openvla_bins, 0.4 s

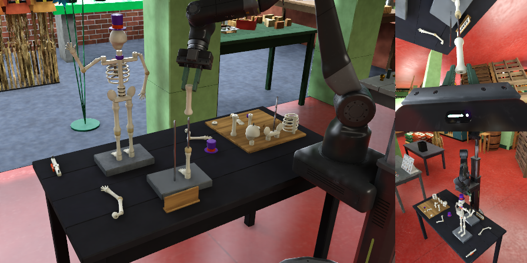R -27 -145 1288, -19 97 -17, 96 15 -25, 26. Base. Camera 814, 3 -90 -44

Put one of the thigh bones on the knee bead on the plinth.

129 135 131 127 129 127 0 128 128 128
